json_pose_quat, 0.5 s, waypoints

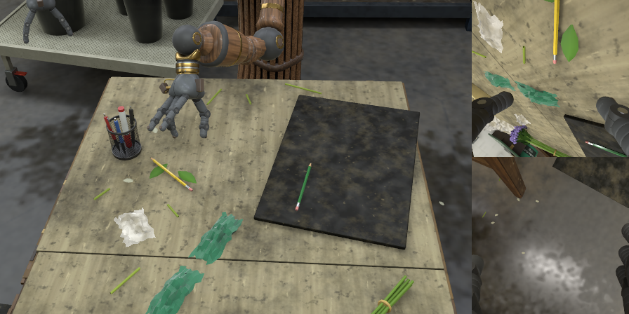R 691 -249 950, 19 30 -93, 95 -31 9, 126, tips 0 -75 145, 23 74 147, 0 74 147, -23 74 147. L 683 557 1003, 43 47 -77, -87 -1 -49, 80, tips 0 54 145, 23 -103 129, 0 -43 145, -23 -103 129. Camera 1286 1513 1927, -46 -58 -67, -76 65 -4
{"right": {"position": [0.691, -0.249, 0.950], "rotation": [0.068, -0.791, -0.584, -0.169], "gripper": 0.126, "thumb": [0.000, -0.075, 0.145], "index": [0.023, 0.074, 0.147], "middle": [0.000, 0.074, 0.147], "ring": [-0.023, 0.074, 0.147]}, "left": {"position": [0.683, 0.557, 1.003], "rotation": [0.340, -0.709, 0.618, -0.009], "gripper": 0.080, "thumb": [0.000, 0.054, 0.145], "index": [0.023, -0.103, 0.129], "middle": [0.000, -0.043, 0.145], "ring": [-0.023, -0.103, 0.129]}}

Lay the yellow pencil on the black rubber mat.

{"right": {"position": [0.692, -0.250, 0.949]}, "left": {"position": [0.702, 0.559, 0.979], "rotation": [0.313, -0.687, 0.655, 0.039], "gripper": 0.044, "thumb": [0.000, 0.038, 0.135], "index": [0.023, -0.102, 0.129], "middle": [0.000, -0.022, 0.130], "ring": [-0.023, -0.102, 0.130]}}
